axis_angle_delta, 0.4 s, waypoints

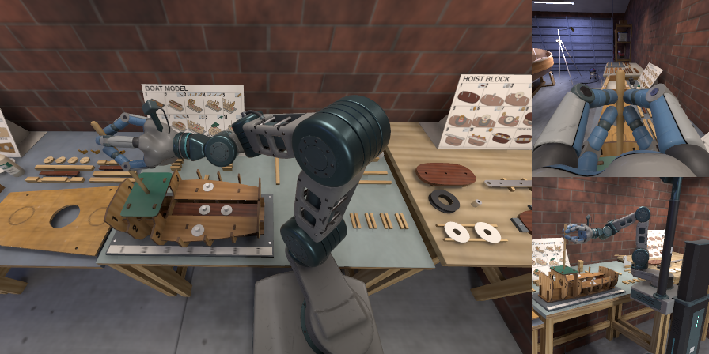R 378 517 339, 8 100 0, 71 -6 -70, 17, tips 0 -18 157, 18 0 157, 0 18 157, -18 0 157. Base. Head 0 52. Camera 16 163 664, 62 0 -78, 0 -100 0

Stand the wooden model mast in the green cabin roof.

position: 0.0 0.0 -7.3; rotation: -0.06 0.65 0.76 0.1; gripper: 0.2; thumb: 0.0 0.8 -0.3; index: -1.2 -0.2 -0.6; middle: 0.1 -1.1 -0.5; ring: 1.0 -0.2 -0.5
